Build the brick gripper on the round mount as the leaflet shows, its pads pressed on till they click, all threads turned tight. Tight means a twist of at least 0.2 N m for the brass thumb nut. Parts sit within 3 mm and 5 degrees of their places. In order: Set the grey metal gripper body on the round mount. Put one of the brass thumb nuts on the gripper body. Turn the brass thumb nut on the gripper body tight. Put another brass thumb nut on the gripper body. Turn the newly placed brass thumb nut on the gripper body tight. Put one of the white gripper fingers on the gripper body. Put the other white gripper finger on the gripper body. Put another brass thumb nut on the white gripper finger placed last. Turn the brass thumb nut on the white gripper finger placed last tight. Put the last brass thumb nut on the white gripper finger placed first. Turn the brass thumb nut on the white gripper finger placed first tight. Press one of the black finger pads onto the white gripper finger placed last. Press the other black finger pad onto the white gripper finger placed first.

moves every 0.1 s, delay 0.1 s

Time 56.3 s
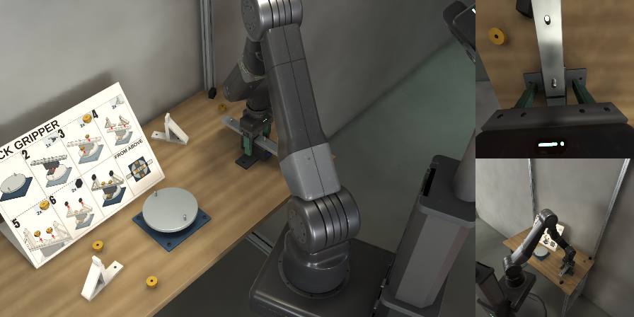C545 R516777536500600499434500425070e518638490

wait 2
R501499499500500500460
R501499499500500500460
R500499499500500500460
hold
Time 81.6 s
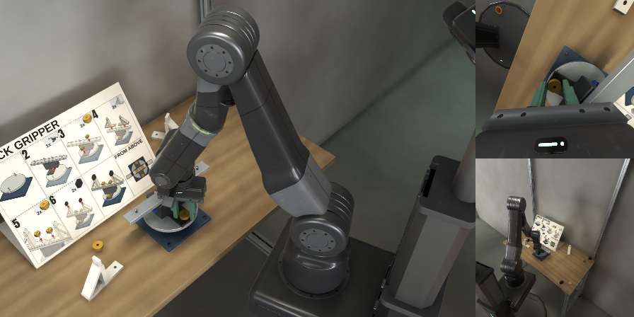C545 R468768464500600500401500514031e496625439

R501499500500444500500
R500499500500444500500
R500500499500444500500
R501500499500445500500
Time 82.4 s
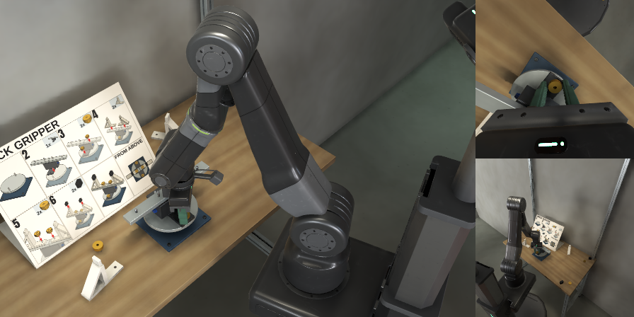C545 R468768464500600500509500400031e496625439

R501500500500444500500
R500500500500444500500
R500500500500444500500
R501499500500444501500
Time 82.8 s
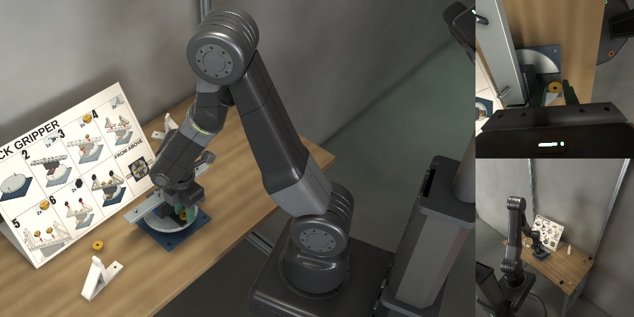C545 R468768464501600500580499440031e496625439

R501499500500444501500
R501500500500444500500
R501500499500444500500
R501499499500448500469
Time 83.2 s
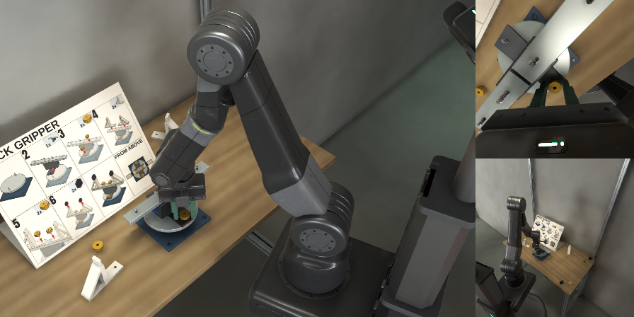C545 R468768464500600500598500521031e496625439

R501499500500468500500
R500500500500489500500
hold
R501500500
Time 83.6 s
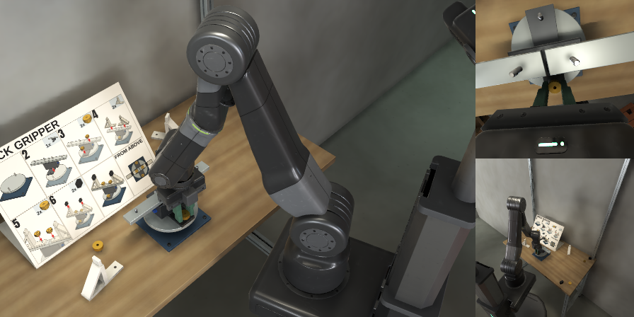C545 R468768463501600500576500565023e496625439

hold
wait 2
R501500500500523500500
R501500500500547500500
R501500500500555500500
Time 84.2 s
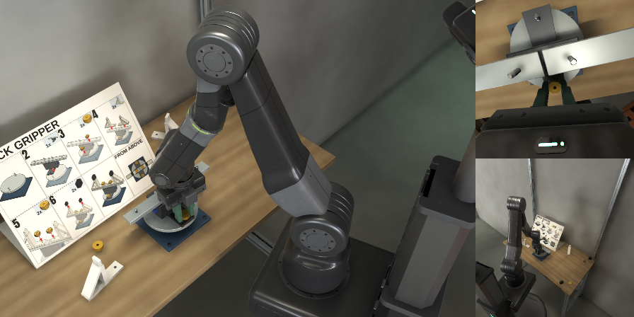C545 R468768463500600500584500554023e496625439

R501500500500555500500
R501500500500556500500
R500500500500556500500
R500500500500556500500
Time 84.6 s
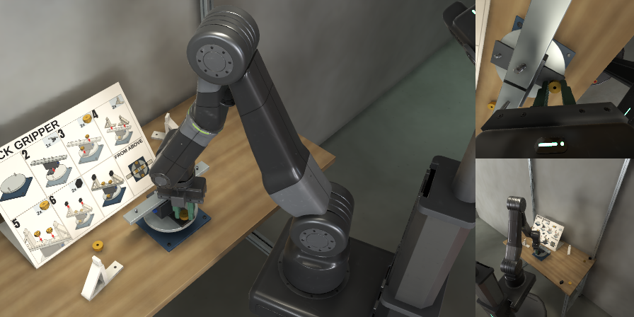C545 R469768463500600500599500484023e496625439

R500500500500556500500
R500500500500556500500
R500500500500556500500
R500500500500556500500
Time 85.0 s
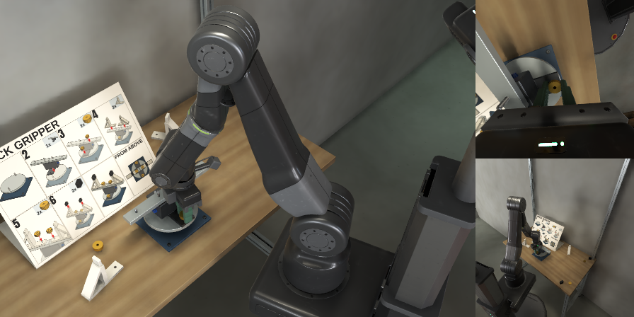C545 R469768463500600500544500410023e496625439

R500500500500556500500
R500500500500556500500
R500500501500556500500
R500499501500556500500
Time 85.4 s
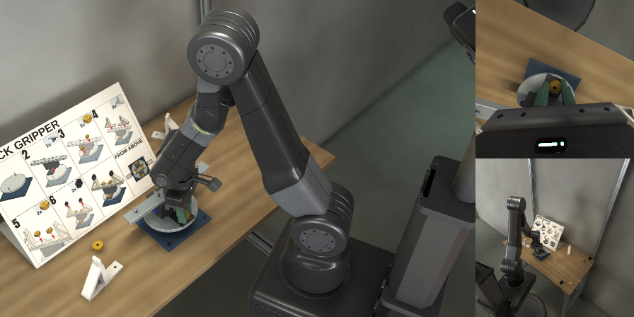C545 R469768463500600500462500407023e496625438

R500499501500556500500
R500499501500556500500
R500499501500556500500
R500499501500556500500
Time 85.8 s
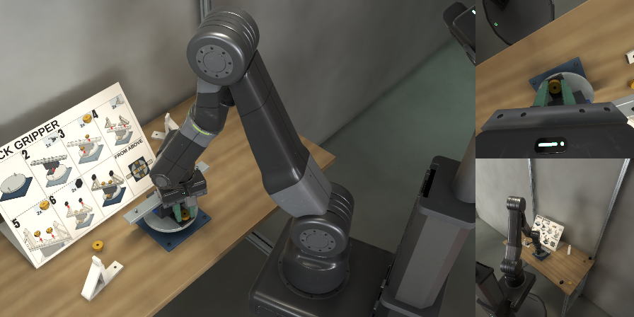C545 R469768463500600500410500457023e496625438

R500499501500556500500
R501499501500556500500
R501499501500556500500
R501499501500556500500
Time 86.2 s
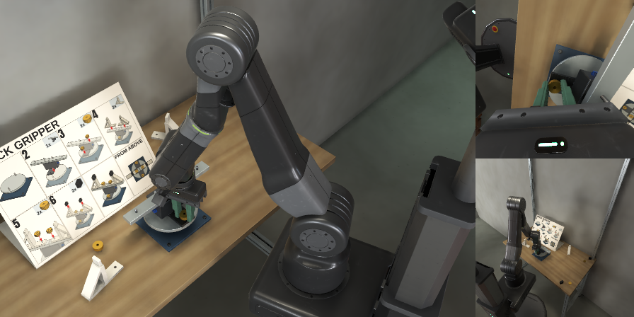C545 R468768463500600500413500549023e496625438

R501499501500556500500
R501499501500556500500
R501499501500552500510
R501499501500533500508
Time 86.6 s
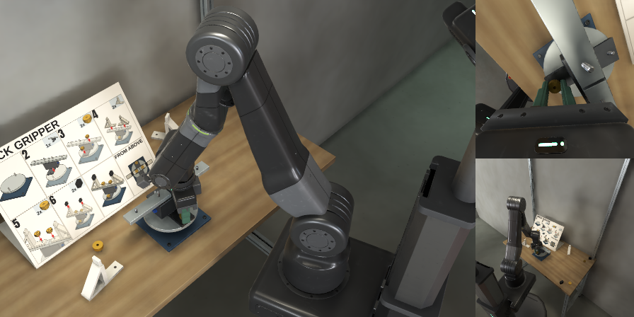C545 R468768463500600500479500598023e496625438

hold
hold
hold
hold
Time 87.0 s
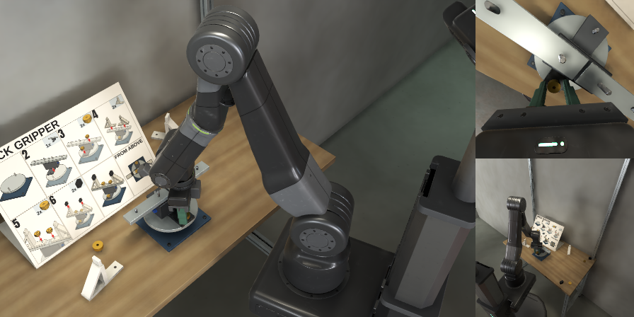C545 R468768464500600500508500600032e496625439

hold
hold
R501500499500477500500
R501500499500453500500
R501499500500445500500
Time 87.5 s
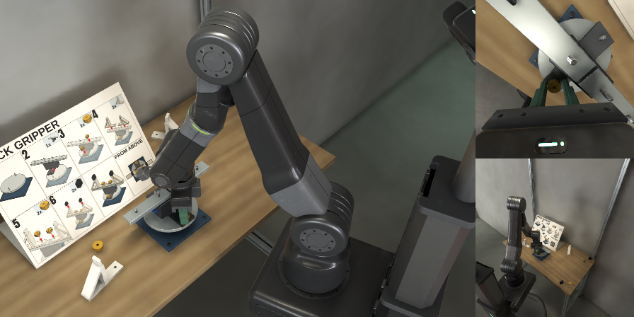C545 R468768463500600500484500599031e496625439

R501499500500444500500
R501500500500444500500
R500500500500444500500
R500499500500444500500
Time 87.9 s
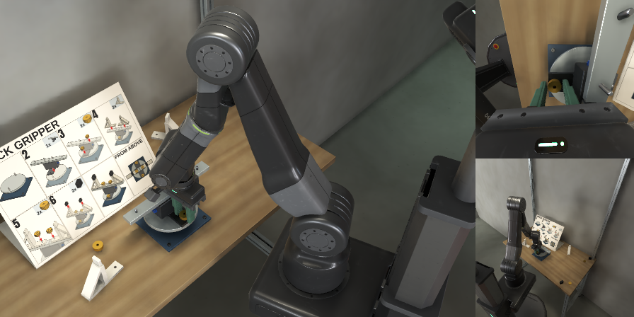C545 R468768464500600500415500553031e496625438

R501499500499444500500
R501500500499444500500
R501500500500444500500
R501499500500444500500
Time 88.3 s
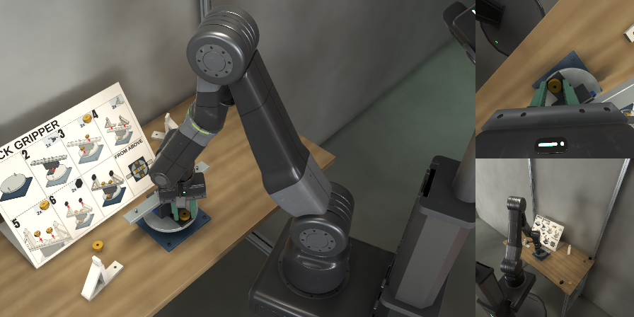C545 R468768464500600499404500472031e496625439

R501499499500444500500
R500500500500444501500
R500500500500444501500
R501500500500444500500
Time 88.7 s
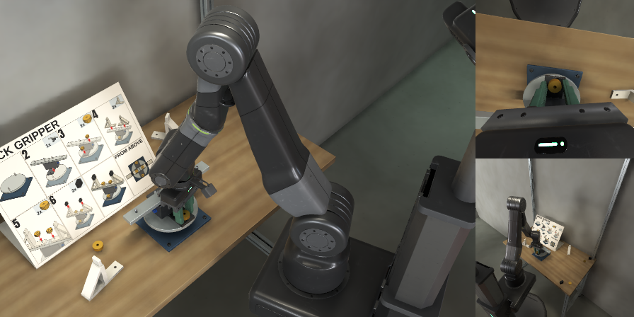C545 R468768464500600500458499409031e496625439

R501499500500444500500
R501499500500444500500
R501499500501444500500
R501500499501444500500
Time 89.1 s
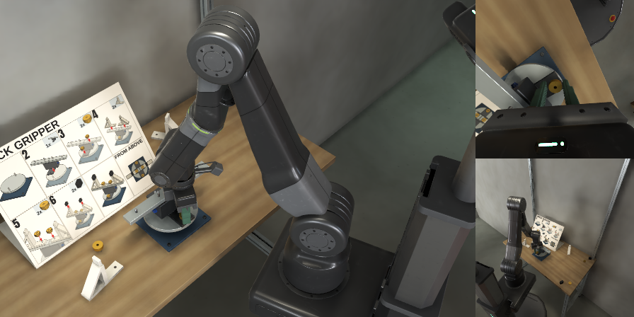C545 R468768464500600499540499408031e496625439

R501500499500445500500
R501500500500445500500
R500499500500444500500
R500499500500444500500
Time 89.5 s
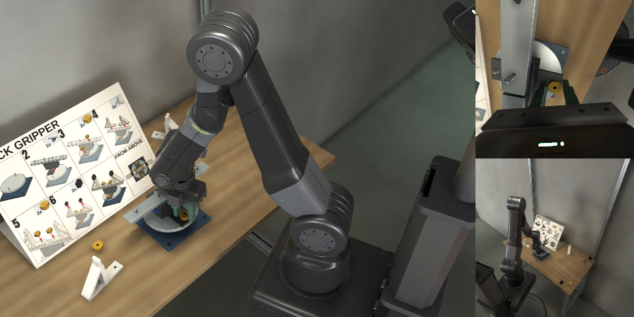C545 R469768464500600500595500468031e496625439

R501500500500444501500
R501500500500444501500
R501499500500448500469
R501499500500468500500
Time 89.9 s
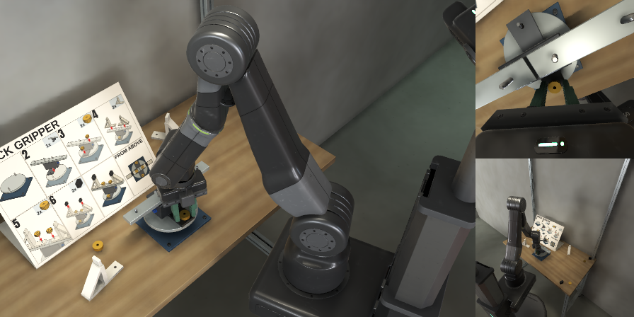C545 R468768464500600500591500541031e496625439

R501500500500489500500
R501500500500498500500
hold
hold
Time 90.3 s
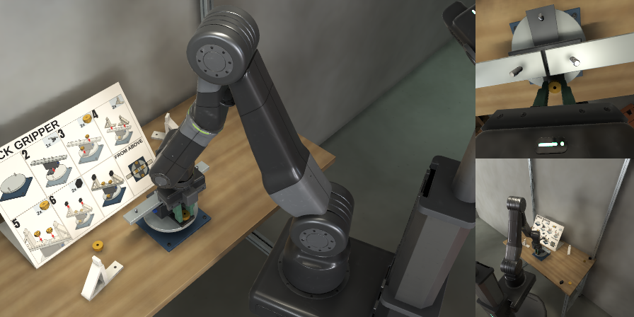C545 R468768464500600500576500565023e496625439

R501500500500524500500
R501500500500547500500
R501500500500555500500
R501500500500556500500
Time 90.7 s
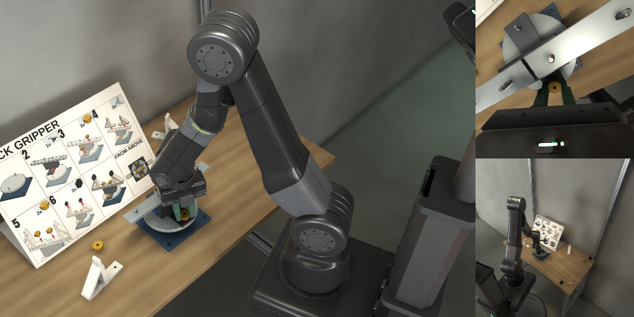C545 R468768464500600500597500526023e496625439

R501500500500556500500
R500500499500556500500
R500500500500556500500
R500500500500556500500
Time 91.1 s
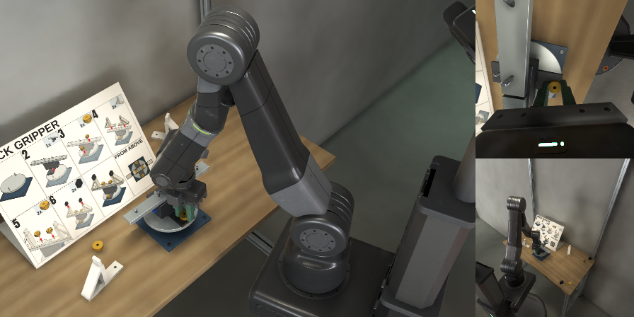C545 R469768464500600500583500445023e496625438

R500500500500556500500
R500500500500556500500
R500500500500556500500
R500500500500556500500
